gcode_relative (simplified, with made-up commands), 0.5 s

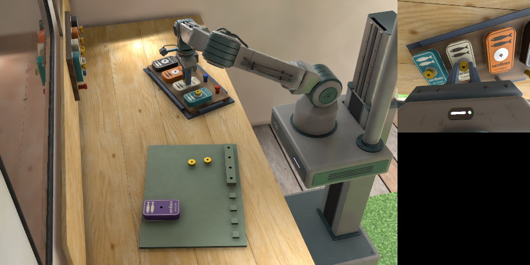R 447 -359 67, 0 0 -100, 12 -99 0, 23. Base. Camera 767 1180 1174, -17 -73 -66, -97 24 -1

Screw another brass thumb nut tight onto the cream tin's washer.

G91 G1 X-0.7 Y-0.3 Z-0.1 A-0.1 B0.5 C-33.8 S19.1
M100 (base) -0.1 0.0 0.1
